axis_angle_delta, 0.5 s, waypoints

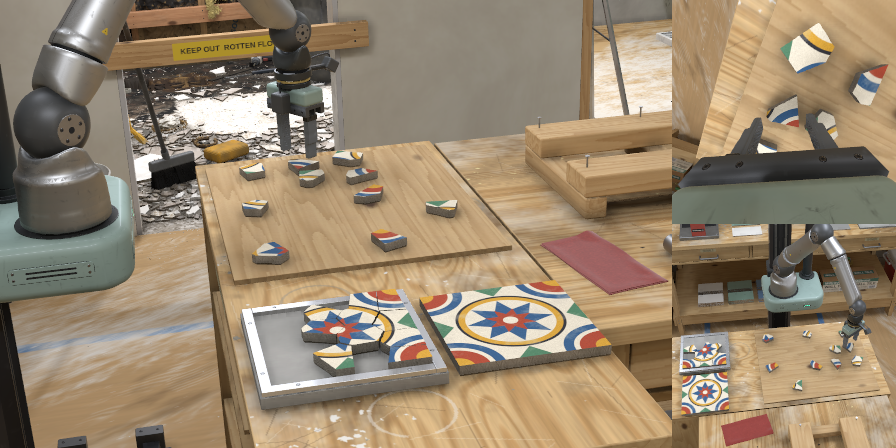R 457 270 56, 0 0 -100, 54 -84 0, 62. Base. Camera 200 -1729 723, 15 91 -38, 98 -18 -5

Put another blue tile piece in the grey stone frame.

position: 0.3 0.5 -1.7; rotation: -0.01 0.02 1.00 1.2
base: 0.0 0.0 0.0
